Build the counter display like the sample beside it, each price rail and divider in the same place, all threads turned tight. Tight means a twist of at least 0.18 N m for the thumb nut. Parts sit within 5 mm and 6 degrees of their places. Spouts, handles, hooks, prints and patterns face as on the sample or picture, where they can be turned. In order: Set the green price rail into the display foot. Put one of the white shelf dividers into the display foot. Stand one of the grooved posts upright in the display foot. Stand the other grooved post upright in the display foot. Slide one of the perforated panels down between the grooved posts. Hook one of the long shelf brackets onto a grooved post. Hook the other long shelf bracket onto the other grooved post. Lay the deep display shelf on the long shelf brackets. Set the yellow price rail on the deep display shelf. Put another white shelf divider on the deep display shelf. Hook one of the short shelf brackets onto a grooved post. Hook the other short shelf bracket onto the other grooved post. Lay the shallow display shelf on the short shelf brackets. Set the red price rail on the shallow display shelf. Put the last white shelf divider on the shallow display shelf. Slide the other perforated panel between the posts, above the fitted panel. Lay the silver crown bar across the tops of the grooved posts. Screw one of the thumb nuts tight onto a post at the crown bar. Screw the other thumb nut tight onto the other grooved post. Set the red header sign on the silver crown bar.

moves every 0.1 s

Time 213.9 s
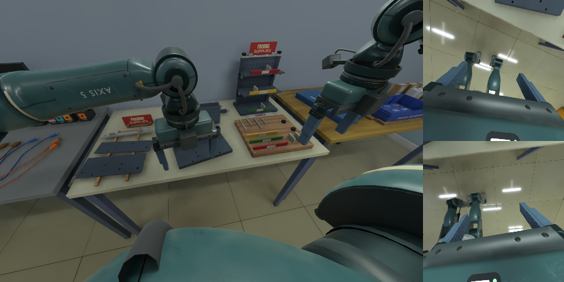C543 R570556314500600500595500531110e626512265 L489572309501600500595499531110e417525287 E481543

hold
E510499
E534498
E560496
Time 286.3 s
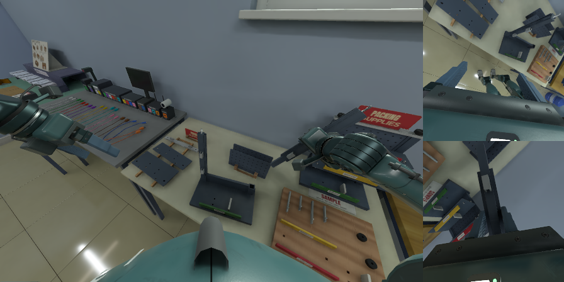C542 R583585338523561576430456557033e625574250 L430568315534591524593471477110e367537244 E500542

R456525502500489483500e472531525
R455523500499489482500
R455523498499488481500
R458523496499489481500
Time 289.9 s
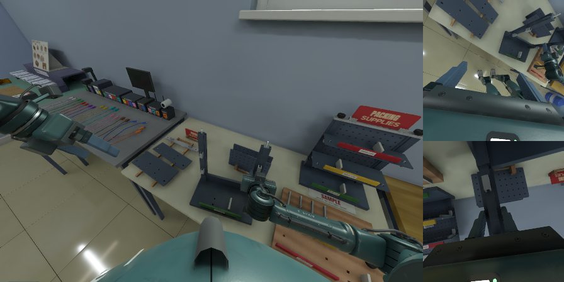C542 R551625338528550582405502531033e604595261 L430568315534591524593471477110e367537244 E500542

R501503500
R501502500
hold
R500501500
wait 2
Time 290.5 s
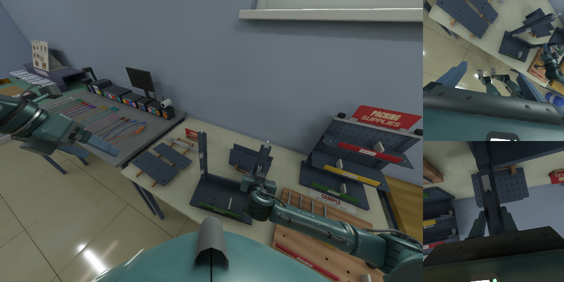C542 R551625337528550582405502531033e604595261 L430568315534591524593471477110e367537244 E500542

R500502500500500500515
hold
hold
R500499500
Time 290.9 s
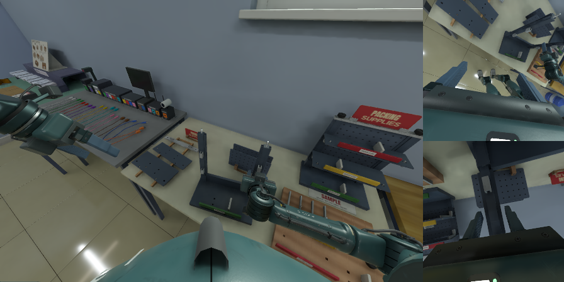C542 R551625337528550582405502531048e604595260 L430568315534591524593471477110e367537244 E500542

R500499500
hold
hold
hold
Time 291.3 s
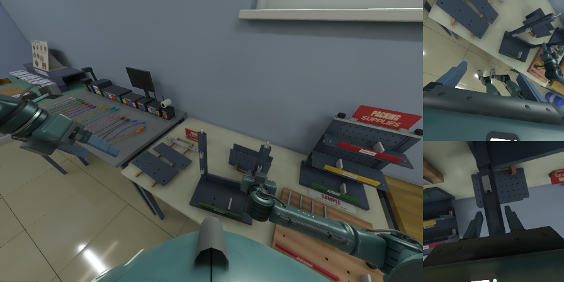C542 R551625337528550582405502531048e604595260 L430568315534591524593471477110e367537244 E500542

hold
R498496493
R496491486
R494489481
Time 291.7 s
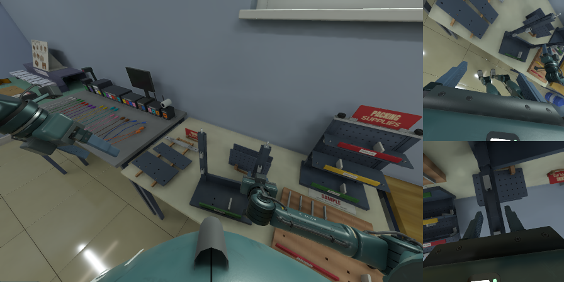C542 R549623333528550582405502531048e604596260 L430568315534591524593471477110e367537244 E500542

R495489480499500500500
R501493482494500502500
R510499484488501503500
R521504482483501504500
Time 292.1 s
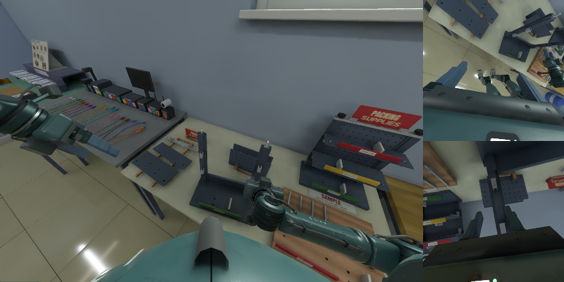C542 R551621325527561575405502532048e606595258 L430568315534591524593471477110e367537244 E500542

R529506478478500506500
R536505476476500507500
R539503474475500507500
R541499474473501507500
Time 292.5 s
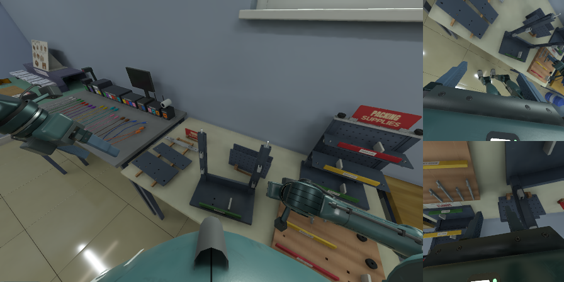C542 R567622314519585548405503531048e620582251 L430568315534591524593471477110e367537244 E500542

R541495475473501507500
R542490476475501508500
R542485477477501508500
R541480478480500507500
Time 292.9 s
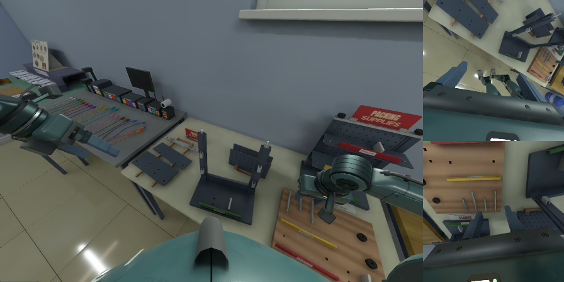C542 R586617304508598516405503532048e633559243 L430568315534591524593471477110e367537244 E500542

R539478479483500507500
R535479480488501505500
R530481483493501504500
R522486487496500502500
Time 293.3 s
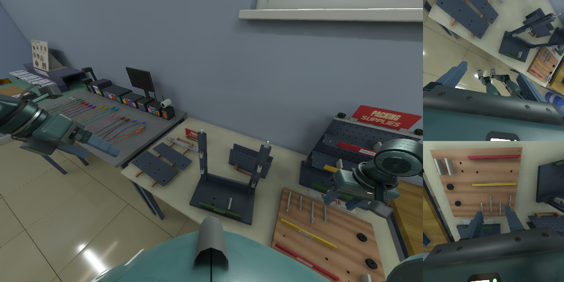C542 R601608297501600501405500532048e636534234 L430568315534591524593471477110e367537244 E500542

R514491492
R507496497
hold
hold
hold
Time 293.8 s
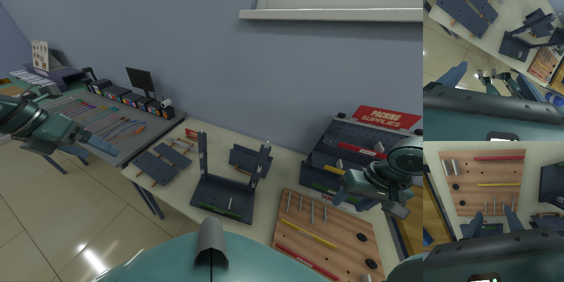C542 R603606295501600501405500532048e635527231 L430568315534591524593471477110e367537244 E500542

B500499498
B501495492
B502489483
R501501500 B502483474
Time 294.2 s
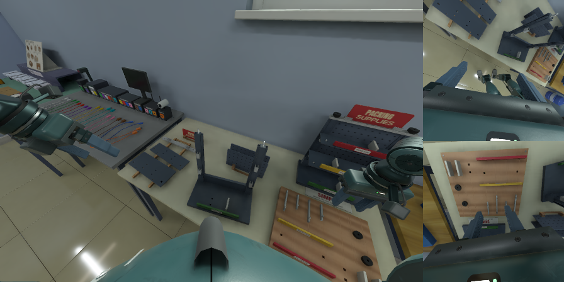C542 R603606295501600501405501532048e636527231 L430568315534591524593471477110e367537244 E500542

B502478466
B503473458
B503470452
B503467448
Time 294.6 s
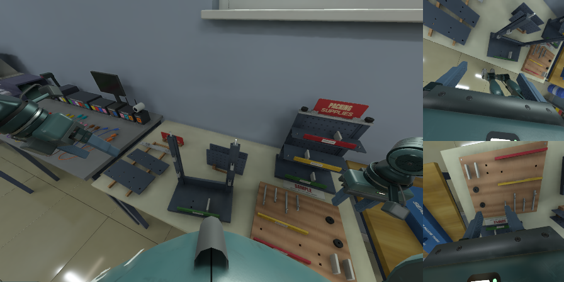C542 R603606295501600501405501532048e635527231 L430568315534591524593471477110e367537244 E500542

B503465446
B503464444
B503464444
B503466445
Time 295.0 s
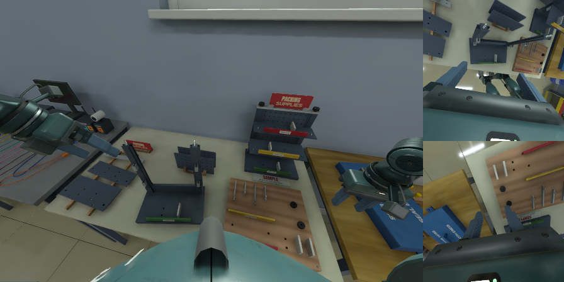C542 R603606295501600501405500532048e635527231 L430568315534591524593471477110e367537244 E500542

B503468448
B503470453
B503474459
B503478466
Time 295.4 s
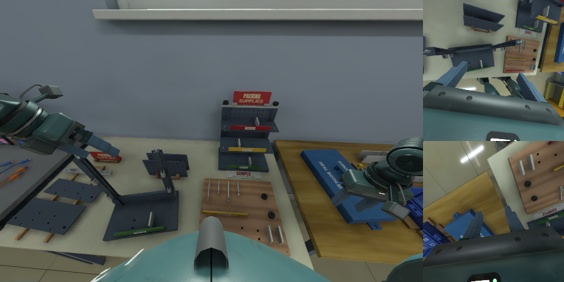C542 R603606295500600501405500532048e635527231 L430568315534591524593471477110e366537244 E500542

B502484474
B501489483
B501495492
hold
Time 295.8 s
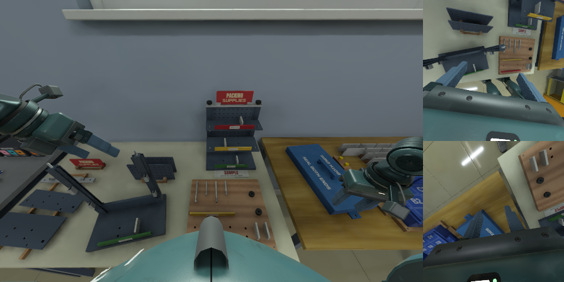C542 R603606295500600501405500532048e635527231 L430568315534591524593471477110e367537244 E500542

hold
hold
hold
hold
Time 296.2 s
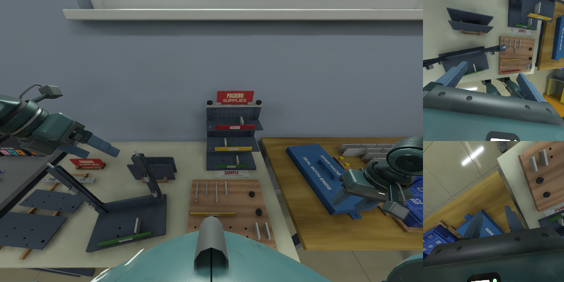C542 R603606295501600501405500532048e635527231 L430568315534591524593471477110e367537244 E500542

hold
hold
L500502508501504501460
L500505517501509502460
